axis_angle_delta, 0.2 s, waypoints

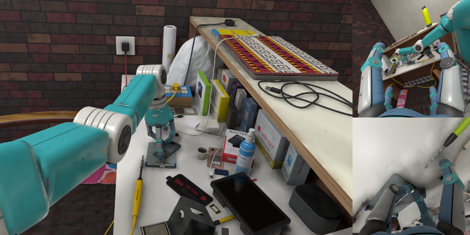R 581 -539 17, -5 -19 -98, -20 -96 20, 1, tips 0 -5 121, 76 0 121, 0 9 123, -78 0 121. L 339 61 326, 8 -99 -7, -95 -10 31, 126, tips 0 73 123, 73 0 123, 0 -73 123, -73 0 123. Camera -131 -443 528, 85 -16 -51, -14 -99 7

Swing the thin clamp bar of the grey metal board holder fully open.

right position: 0.3 -0.1 -0.1; rotation: -0.24 0.03 0.97 2.1; gripper: 0.0; thumb: 0.0 2.3 -1.9; index: 0.0 0.0 0.0; middle: 0.0 -3.7 -3.6; ring: 0.2 0.0 0.2
left position: 0.0 0.0 0.0
